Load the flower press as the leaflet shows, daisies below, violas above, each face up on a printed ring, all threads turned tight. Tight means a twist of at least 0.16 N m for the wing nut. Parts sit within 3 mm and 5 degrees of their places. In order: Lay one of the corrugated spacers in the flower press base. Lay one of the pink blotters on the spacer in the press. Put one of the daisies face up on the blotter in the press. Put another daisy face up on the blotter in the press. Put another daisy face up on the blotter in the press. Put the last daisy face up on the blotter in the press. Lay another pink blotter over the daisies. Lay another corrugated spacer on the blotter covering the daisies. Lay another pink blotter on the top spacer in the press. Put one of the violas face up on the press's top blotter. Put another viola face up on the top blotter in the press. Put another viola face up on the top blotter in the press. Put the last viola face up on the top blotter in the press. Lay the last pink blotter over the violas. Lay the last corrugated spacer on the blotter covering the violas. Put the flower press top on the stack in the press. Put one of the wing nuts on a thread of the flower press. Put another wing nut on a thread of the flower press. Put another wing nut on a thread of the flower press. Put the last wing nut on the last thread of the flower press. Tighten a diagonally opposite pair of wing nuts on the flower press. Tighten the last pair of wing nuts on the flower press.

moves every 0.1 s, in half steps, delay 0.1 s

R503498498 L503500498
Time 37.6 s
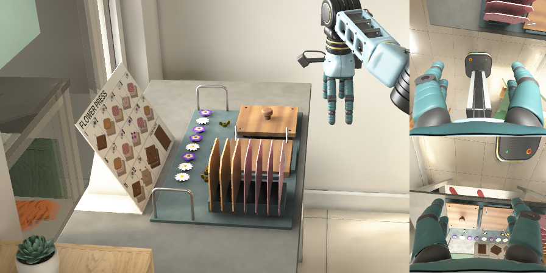C528 R589687714500600500493500400112t519434631i519566631m481566631r481434631e666634720 L567672600500600500507500600112t519566631i519434631m481434631r481566631e591631528

R503504498 L503504498
R503518498e498520501 L503518498e500520503
R503534498e497536500 L502534496e500536503
R503544498e497550500 L500546497e500550503
R502542499e497546500 L500542497e500546503
Re497532500 L502528499
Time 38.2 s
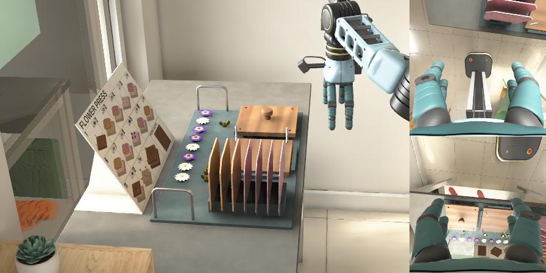C528 R589691714500600500493500400112t519434631i519566631m481566631r481434631e666638720 L567677600500600500507500600112t519566631i519434631m481434631r481566631e591635528

L503514498
hold
R505500496
hold
hold
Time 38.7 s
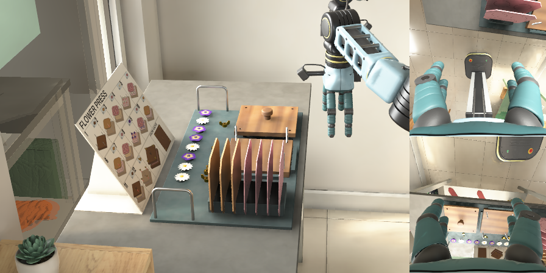C528 R589695714500600500493500400112t519434631i519566631m481566631r481434631e666642720 L567680600500600500507500600112t519566631i519434631m481434631r481566631e591639528

hold
Rt500511500i500490500m500490500r500510500 L507500457t500489500i500511500m500511500r500489500
Rt500512500i500488500m500488500r500512500 L512500413t500488500i500512500m500512500r500488500
Rt500511500i500489500m500489500r500511500 L517498367t500489500i500511500m500511500r500489500
Rt500510499i500490499m500490499r500510499 L519498340t500489499i500511499m500510499r500489499
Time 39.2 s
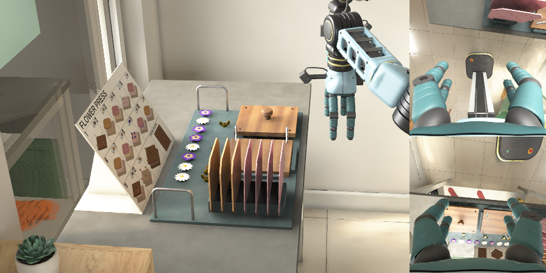C528 R589695714500600500493500400096t519444631i519557632m481557632r481443632e666642720 L567680593500600500507500600096t519556631i519443632m481443632r481557631e592640524

Rt500511500i500489500m500489500r500511500 L521498329t500489500i500511500m500511500r500489500
Rt500511500i500489500m500489500r500511500 L521500326t500488500i500511500m500511500r500489500e572526363
Rt500512500i500489500m500489500r500511500 L523500325t500488500i500512500m500512500r500488500
Rt500512500i500489500m500489500r500511500 L521500326t500488500i500511500m500511500r500488500
Rt500512500i500489500m500489500r500511500 L523500335t500488500i500511500m500511500r500488500
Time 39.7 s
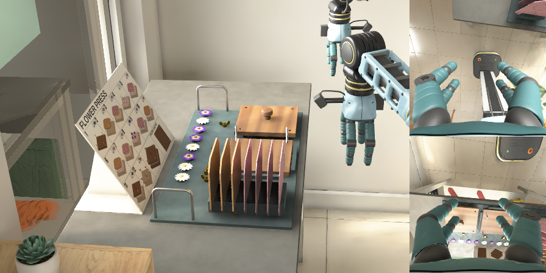C528 R589695714500600500493500400065t519461631i519542631m481542631r481458631e666642720 L571680561499600501508499600064t519539631i519459631m481458631r481542631e603644497

Rt500512500i500489500m500489500r500511500 L519500353t500488500i500512500m500512500r500488500
Rt500512500i500488500m500488500r500512500 L514502396t500488500i500512500m500512500r500488500
Rt500513500i500488500m500488500r500512500 L508500441t500488500i500512500m500512500r500488500
Rt500513500i500487500m500487500r500513500 L505500476t500488500i500513500m500513500r500487500
R501500502t500506500i500487500m500487500r500513500 Li500513500m500513500r500487500
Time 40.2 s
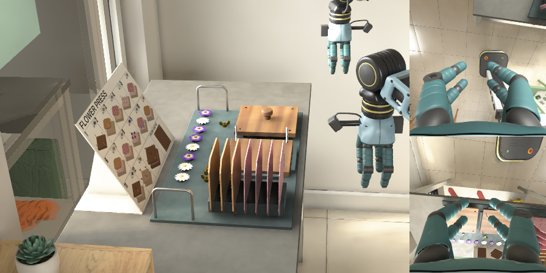C528 R589695713500600500493500400030t519479631i519526632m481526632r481474632e666642720 L573680538500600500508500600030t519521631i519475631m481475631r481525631e617651481

Rt500505500i500494500m500494500r500506500 Lt500494500i500511500m500511500r500492500
Ri500494500m500494500r500506500 Lt500496500i500506500m500506500r500494500
Rt500505499i500495498m500495498r500505498 Lt500496499i500505498m500505498r500495498
Rt500509497i500487495m500487495r500513495 Lt500490496i500513494m500513494r500486494
R503498498t500499500i500498500m500498500r500502500 L503498498t500500499i500501500m500502500r500498500
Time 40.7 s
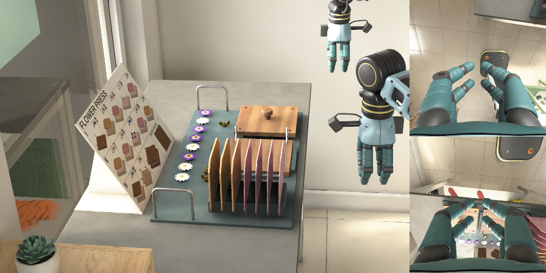C528 R589695714500600500493500400010t519488631i519514631m481514631r481486631e666642720 L573680538500600500507500600008t519511631i519488631m481487631r481513631e618651481

R506498498t500497501 Lt500502501m500499501
hold
Lr500503501
hold
hold
hold
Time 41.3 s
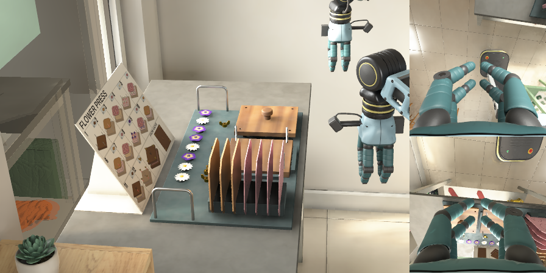C528 R590695713500600500493500400010t519487631i519513631m481513631r481487631e666642720 L573680538500600500507500600008t519512631i519488631m481489631r481512631e618651481

R500500500498498501500
R494506502498494504500e496516505
R486514505494488509500e498536511
R475524507491480514500e495558516
R464534505489470518500e487582520
R448544497487460522500e473606521
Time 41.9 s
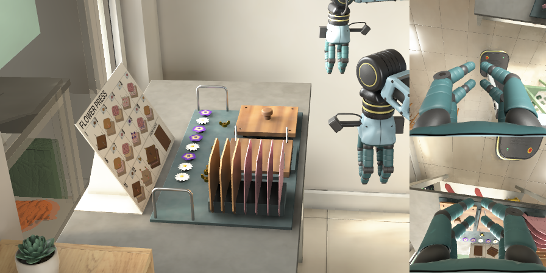C528 R587697714495600496500496400010t519487631i519513631m481513631r481487631e666646721 L573680538500600500507500600008t519512631i519488631m481488631r481512631e618651481

R427552483486450528500
R404556460487440532500e434632505
R382554431491428537500e409636489
R360544395496418541500e383628471
R349532348497412540500e358612449
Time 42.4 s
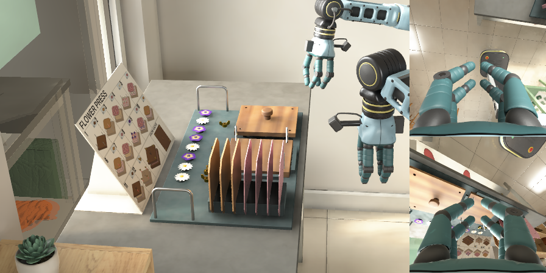C528 R570707709481597482538491408011t519486631i519513631m481513631r481487631e657669724 L573680538500600500507500600008t519512631i519488631m481488631r481512631e618651481

R358516299493416528500e337576431
R381498261491424512500e327532415
R414482249495438496500e335488409
R450470262504450485500e351450407
R477462291515462481500e371424407
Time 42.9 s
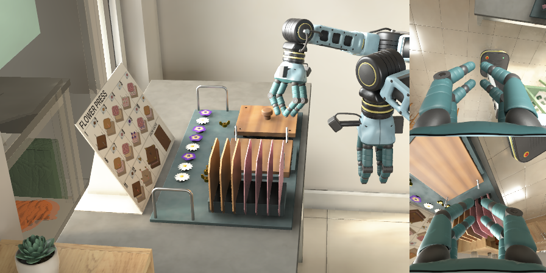C528 R545710669484593467579492439011t519486631i519513631m481513631r481487631e627683711 L573680538500600499507501600008t519512631i519488631m481488631r481512631e618651481

R495458331525472481500e393408408
R501458369534480485500e413398413
R503458405537488489500e434396417
R503460435538494494500e454402427
R503464460536498498500e468416439 Le501496502
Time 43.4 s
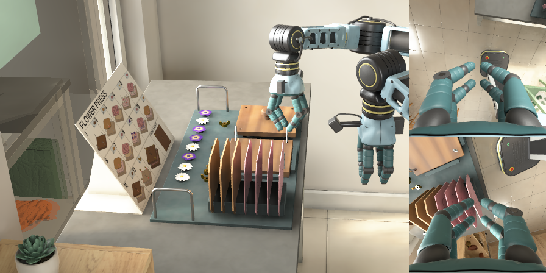C528 R544703639500599483587492452011t519486631i519513631m481513631r481487631e606667694 L573680537500600500507500600008t519512631i519488631m481488631r481512631e618651481

R503470478528500501500e477436450
R502478489521502501500e489456466 L504498502
hold
R502494499
hold
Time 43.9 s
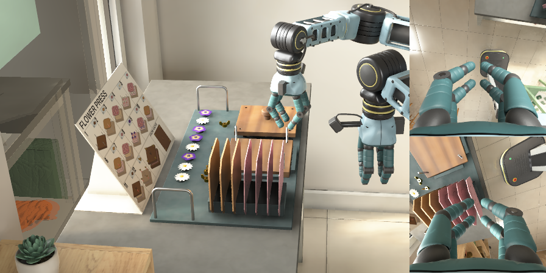C528 R544698635500600500587500451011t519486631i519513631m481513631r481487631e602654685 L573680537500600500507500600008t519512631i519488631m481488631r481512631e618650481

hold
hold
hold
R502498503
hold
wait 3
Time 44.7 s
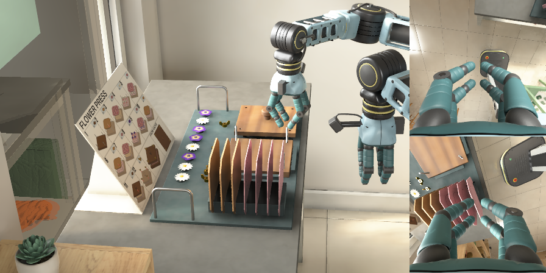C528 R544698636500600500587500451011t519486631i519513631m481513631r481487631e602654685 L573680537500600500507500600008t519512631i519488631m481488631r481512631e618651481

B503496504
B510488512
B519477522
B527467531
B533459539
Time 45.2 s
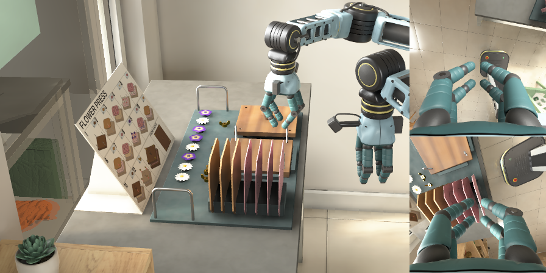C528 R538697636500600501589500455011t519486631i519513631m481513631r481487631e595654687 L572680539500600500503500600008t519512631i519488631m481488631r481512631e618650484

B539453545
B542450549
B543449550
B541451549
B539455545
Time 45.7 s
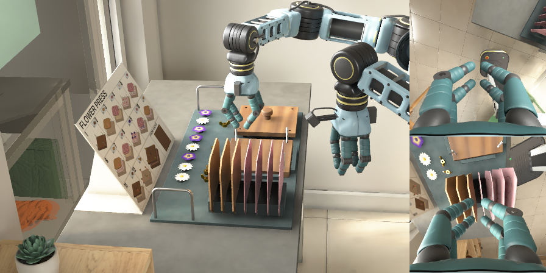C528 R513698638500600500595500470011t519486631i519513631m481513631r481487631e563654697 L562680549500600500487500599008t519512631i519488631m481488631r481512631e618651501

B533460539
R504498499 B526467531
B518477522
B510488512
hold
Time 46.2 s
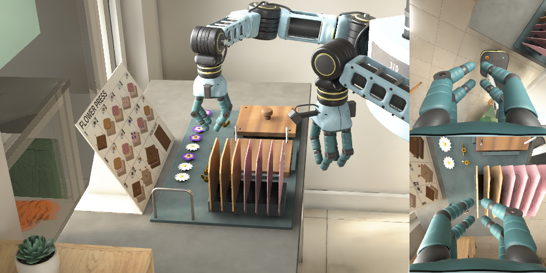C528 R495698638500600500598500481011t519486631i519513631m481513631r481487631e536654702 L555680554501600499475501597008t519512631i519488631m481488631r481512631e616651513

hold
hold
hold
hold
R498522504
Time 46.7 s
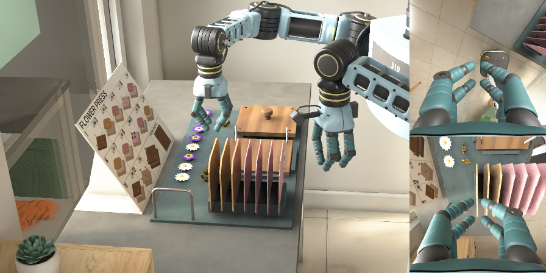C528 R496698637500600500598500482011t519486631i519513631m481513631r481487631e534654702 L555680553500600500475500597008t519512631i519488631m481488631r481512631e616651514

R502540503
R502556503
R502558503
R501544504
hold
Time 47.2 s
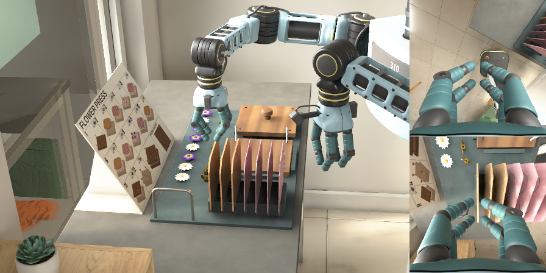C528 R495706637500600500598500482011t519486631i519513631m481513631r481487631e534657703 L555680553500600500475500597008t519512631i519488631m481488631r481512631e616651514

hold
hold
hold
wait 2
R500514500
R502528499
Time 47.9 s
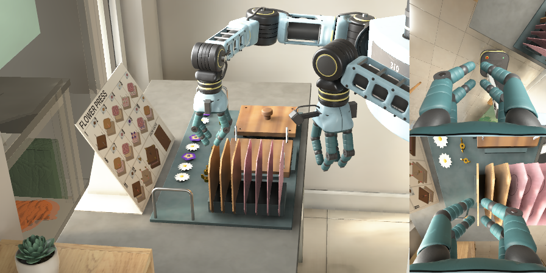C528 R495708637500600500598500482011t519486631i519513631m481513631r481487631e534658703 L555680553500600500475500597008t519512631i519488631m481488631r481512631e616651514

R502540499
R503542500
R503534500
R503522500
R504512502
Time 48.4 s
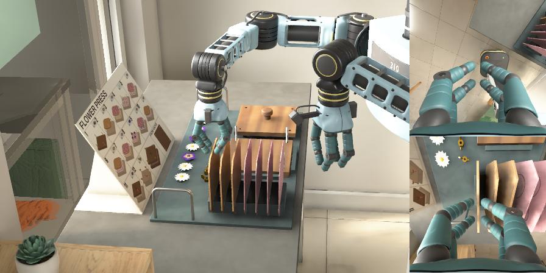C528 R495715637500600500598500482011t519486631i519513631m481513631r481487631e534661703 L555680553500600500475500597008t519512631i519488631m481488631r481512631e616651514

hold
hold
R501500502t500506500i500495500m500495500r500505500
hold
Rt500506500i500494500m500494500r500506500
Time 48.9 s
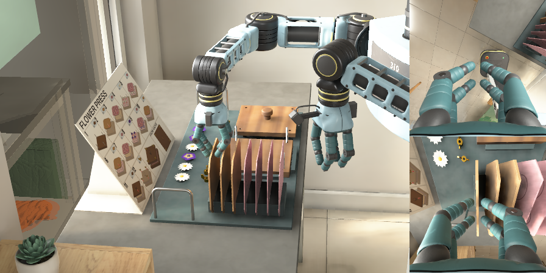C528 R495716637500600500598500482009t519487631i519513631m481513631r481487631e534662703 L555680553500600500475500597008t519512631i519488631m481488631r481512631e616651514

Rt500506500i500494500m500494500r500506500
Rt500503499i500497499m500497499r500503499
Rt500505497i500492496m500492496r500507496
Rt500507496i500489494m500489494r500510495
hold
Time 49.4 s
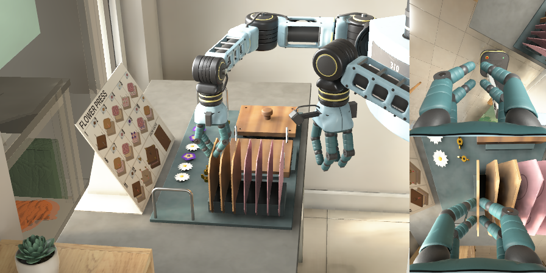C528 R495716637500600500598500482000t519492632i519509632m481509632r481492632e534662703 L555680553500600500475500597008t519512631i519488631m481488631r481512631e616651514

Rm500491496r500509496
Ri500491496
hold
hold
R502464506
R504426512
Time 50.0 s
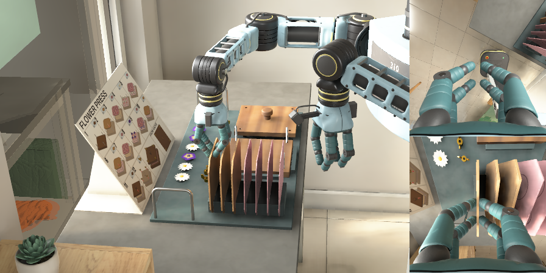C528 R495716637500600500598500482000t519493631i519508631m481508631r481492631e534662703 L555680553500600500475500597008t519512631i519488631m481488631r481512631e616651514

R506382528
R512362552
R520384595
R527422638499500498500
R532462671
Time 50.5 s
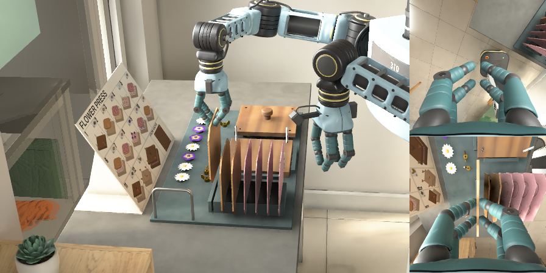C528 R497696645499600500598501482000t519493631i519508631m481508631r481492631e535654709 L555680553500600500475500597008t519512631i519488631m481488631r481512631e616651514

R536486683498504497500
R545500675494520492500
R553508656485540486500
R558516616477562480500
R557518582472576476500
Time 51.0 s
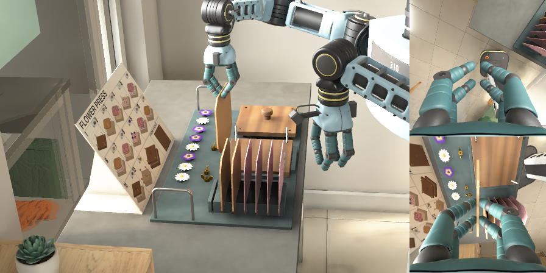C528 R505693678502600494595496470000t519493631i519508631m481508631r481492631e548657736 L555680553500600500475500597008t519512631i519488631m481488631r481512631e616651514

R557520555468584474500
R556522540467586473500
R557522535465586474500
R557522532465586474500
R557520532465588474500
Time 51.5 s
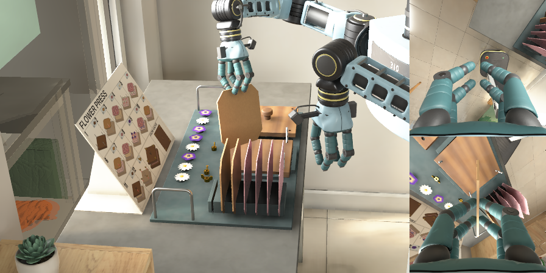C528 R515697687507595469564472429000t519493631i519508631m481508631r481492631e566662752 L555680553500600500475500597008t519512631i519488631m481488631r481512631e616651514

R557522532464588472500
R557522532464588472500e630518539 Le498498501
R557528529465586474500e637520529
R552548526467578477500
R546572521473566481500
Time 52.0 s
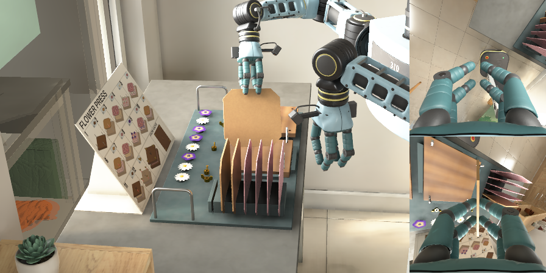C528 R525702693497584446510447416000t519493631i519508631m481508631r481492631e589665761 L555680554500600500475500597008t519512631i519488631m481488631r481512631e616650514

R531590514482544486500
R516592508490524493500
R507572502
R504546502
hold
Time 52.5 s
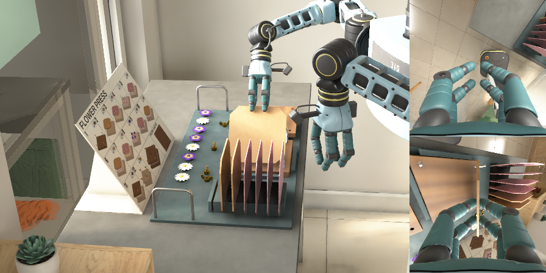C528 R530718695489579439486438423000t519493631i519508631m481508631r481492631e604666762 L555680553500600500475500597008t519512631i519488631m481488631r481512631e616650514

hold
R503502500
hold
hold
hold
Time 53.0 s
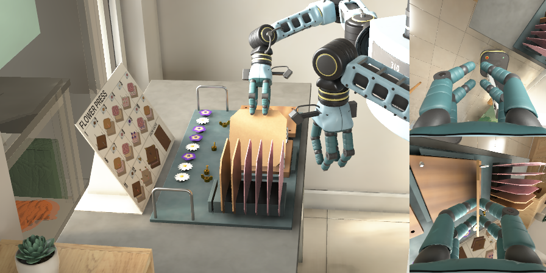C528 R530719695489579439486438423000t519493631i519508631m481508631r481492631e604666762 L555680553500600500475500597008t519512631i519488631m481488631r481512631e616650514

hold
hold
hold
R502498499
hold
R503498498
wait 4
Rt500504498i500493497m500493497r500507497
Rt500502499i500498499m500498499r500502499
Rt500499500i500501500m500501500r500499500
Rt500497500i500503500m500503500r500497500
Rt500495500i500505500m500505500r500495500
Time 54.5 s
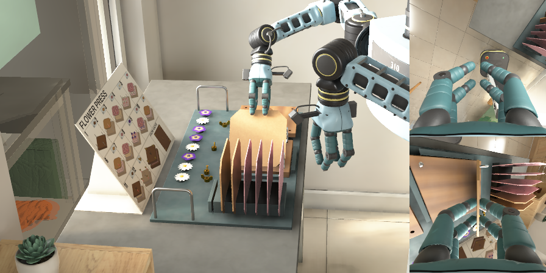C528 R530719695489579439486438423002t519492631i519510631m481509631r481491631e604666762 L555680553500600500475500597008t519512631i519488631m481488631r481512631e616650514

Rt500490500i500509500m500510500r500490500
Rt500492500i500507500m500507500r500493500
Rt500495500i500504500
Rt500499500
hold
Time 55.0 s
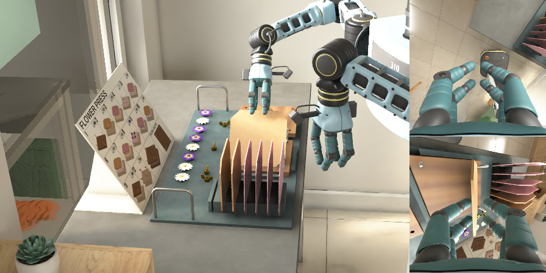C528 R530719695489579439486438423019t519482631i519517631m481518631r481483631e604666762 L555680553500600500475500597008t519512631i519488631m481488631r481512631e616650514

R503502500
R505514514
R509530528e516504498
R510544540e519506498
R511552544e516506498
R510558543e512506499
